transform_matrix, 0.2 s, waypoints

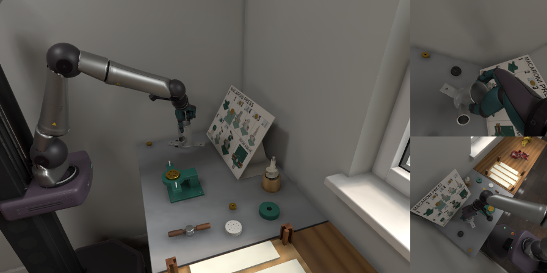R 567 105 183, 0 0 -100, 45 89 0, 52, tips 15 14 125, 24 81 126, 6 81 125, -10 42 56, -22 42 51. Base. Camera 403 -882 700, 22 84 -50, 96 -28 -5
matrix: -0.893 0.450 -0.004 0.567 0.450 0.893 0.002 0.105 0.004 0.000 -1.000 0.183; gripper: 0.052; thumb: 0.015 0.014 0.125; index: 0.024 0.081 0.126; middle: 0.006 0.081 0.125; ring: -0.010 0.042 0.056; little: -0.022 0.042 0.051
base: 0.000 0.000 0.000

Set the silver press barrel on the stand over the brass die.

matrix: -0.768 0.640 -0.004 0.549 0.640 0.768 0.001 0.070 0.004 -0.001 -1.000 0.201; gripper: 0.038; thumb: 0.017 0.044 0.118; index: 0.023 0.065 0.123; middle: 0.006 0.065 0.122; ring: -0.011 0.043 0.056; little: -0.021 0.041 0.052
